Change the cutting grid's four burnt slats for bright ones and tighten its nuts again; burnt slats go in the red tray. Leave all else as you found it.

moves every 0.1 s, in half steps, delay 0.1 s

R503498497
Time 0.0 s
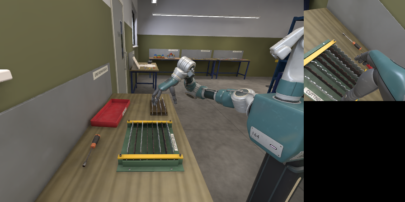C522 R518574422500600499402500481096t515488623i521606624m504606625r487607622l472604602e575575484

hold
Ri501500500r500489501l500498501
Ri502500500m501500500r500458494l502476507
Ri502500500m502500500r502437467l506446496
Rm502500500r503451448l507440468
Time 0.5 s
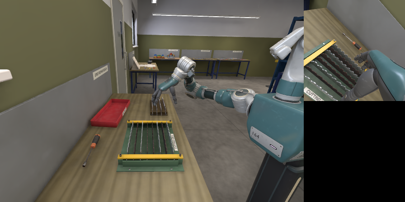C522 R518574422500600499402500481096t515488623i523605624m505606625r488561612l474575609e575575484

Rl505463455
Rl501490466
Rl500500486
Rr500500498l500502495
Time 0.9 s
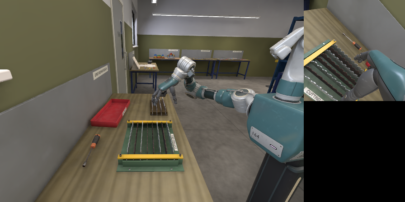C522 R518574422500600499402500481096t515488623i523606624m506606625r490540570l478538562e575575484

R502496499r500501496l500501497
R502488499e505488503
R501478498r500500498e505478503
R503468497r500500499e507466504
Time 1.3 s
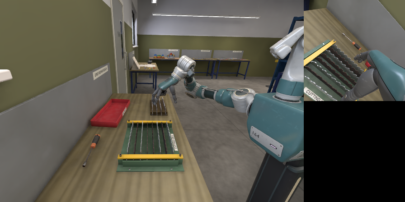C522 R518571423500600499402500482096t515488623i523606624m506606625r490540567l478539560e575573484

R503460497e505462503
R503450497e500458500
R501446498e498456499
R501450498e500454500
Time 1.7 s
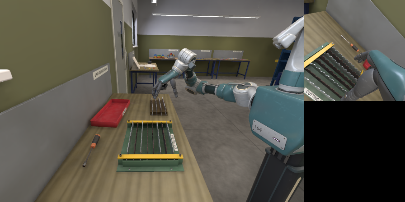C522 R518561422500600499402500482096t515488623i523606624m506606625r490540566l478539560e574564484

R503458497e505460503
R503460497e507460504
R503458497e507456504
R503456497e507454504
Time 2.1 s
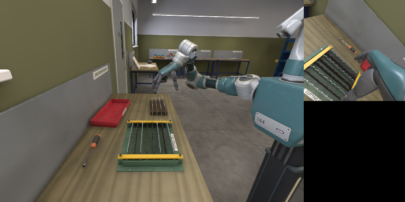C522 R518552422500600499402500482096t515488623i523606624m506606625r490540566l478539560e574555484

R503456497e507454504
R501452498e505454503
R501450498e505454503
R503452497e506454505
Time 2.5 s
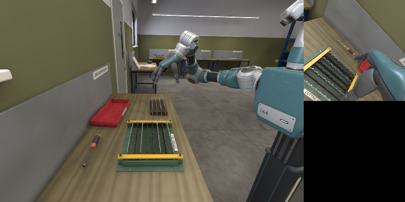C522 R518542422500600499402500481096t515488623i523606624m506606625r490540566l478539560e573545484

R503458497e506460505
R504462499e505464503
R503466497e507466502
R503460497e507460504
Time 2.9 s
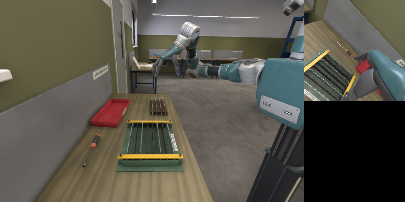C522 R518534422500600499402500482096t515488623i523606624m506606625r490540566l478539560e573536484

R503456497e507456504
R503454497e506454505
R501462498e506462505
R501468498e505470503
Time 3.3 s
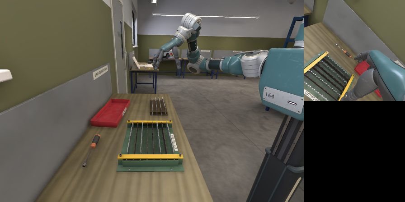C522 R518524422500600499402500481096t515488623i523606624m506606625r490540566l478539560e574527484

R503468497e507468502
R503466497e512460507
R503470497e517460509
R504480499e512474507
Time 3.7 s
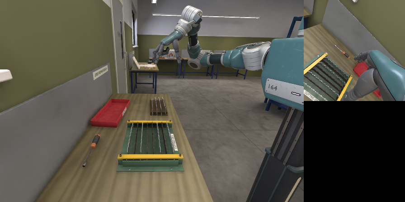C522 R518518422500600499402500481096t515488623i523606624m506606625r490540566l478539560e575520484

Re507490504
hold
hold
hold
